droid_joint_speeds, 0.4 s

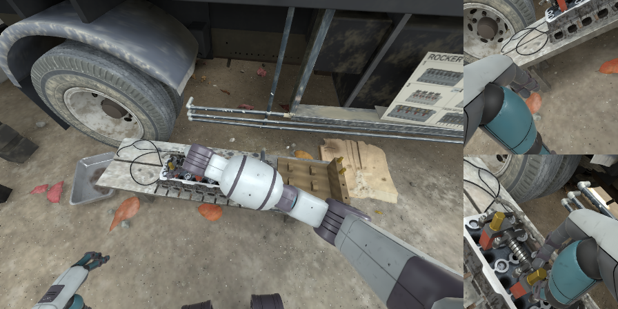R joints 67 18 -60 105 6 -80 50, 664 106 519, 0 -1 -100, 97 23 0, 6, tips 17 40 152, 31 76 154, 9 56 87. L joints -28 31 25 135 30 -37 10, 282 423 493, 0 0 -100, -100 0 0, 119, tips 21 13 152, 30 -130 154, 6 -130 154. Torso joints 253. Base. Head -6 55. Camera 257 -7 1189, 57 -6 -82, -10 -100 0

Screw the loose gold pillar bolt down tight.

[0.00, 0.00, 0.00, 0.00, 0.00, 0.00, 0.00, 1.00, 0.012, 0.027, -0.002, -0.007, -0.028, -0.004, 0.000, 0.000, 0.000, 0.00, 0.00, 0.00, 0.00, 0.00, 0.00, 0.00, 0.00, 0.000, 0.000, 0.000, 0.000, 0.000, 0.000, 0.000, 0.000, 0.000, 0.000, 0.000, 0.000, 0.000, 0.00, 0.00]
